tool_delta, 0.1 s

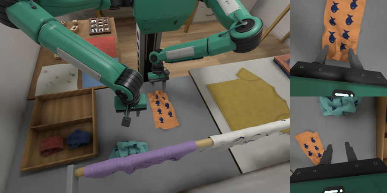R -39 527 236, 0 100 0, -99 0 -12, 35. L 102 675 454, 11 87 -49, -97 -1 -24, 53. Base. Camera 719, 2 85 52, 100 -3 0

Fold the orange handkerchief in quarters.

R500500500 L501500500500499500500
